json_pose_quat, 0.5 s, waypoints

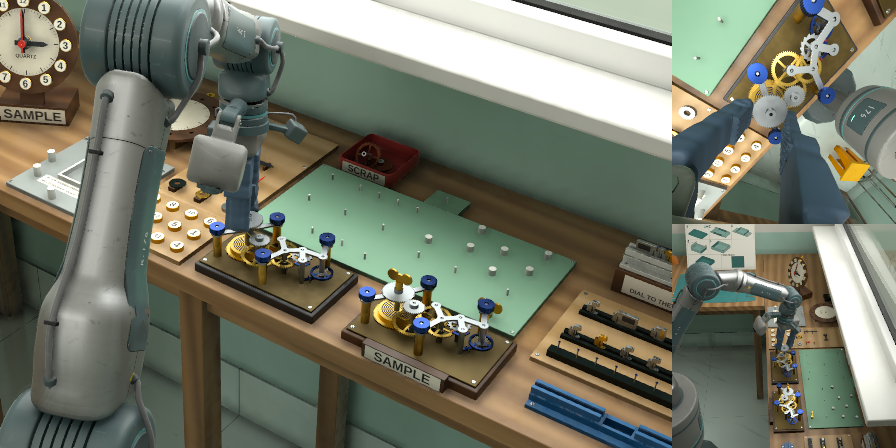R 560 54 66, -19 -3 -98, -97 -18 19, 39. Base. Camera -617 -439 934, 79 24 -56, 32 -95 5
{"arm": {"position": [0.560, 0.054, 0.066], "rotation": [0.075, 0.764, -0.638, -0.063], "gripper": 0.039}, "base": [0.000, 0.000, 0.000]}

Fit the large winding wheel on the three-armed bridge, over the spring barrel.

{"arm": {"position": [0.560, 0.054, 0.063], "rotation": [0.074, 0.765, -0.637, -0.063], "gripper": 0.036}}
